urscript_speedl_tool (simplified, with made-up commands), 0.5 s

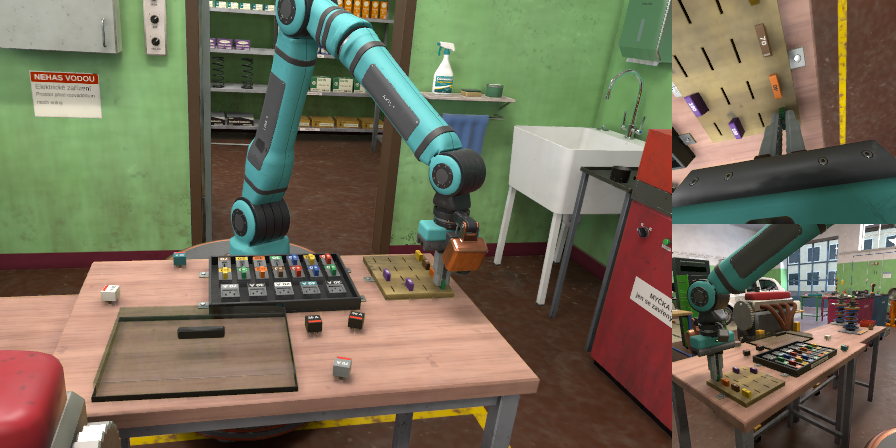R 249 500 1028, 0 100 0, 98 -1 21, 7. Camera 532, 2 36 93, 100 -7 0

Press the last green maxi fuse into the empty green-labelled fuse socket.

speedl(in_tool([0.010, -0.030, -0.062, 0.00, 0.00, 0.00]), a=5)
rq_move(255)
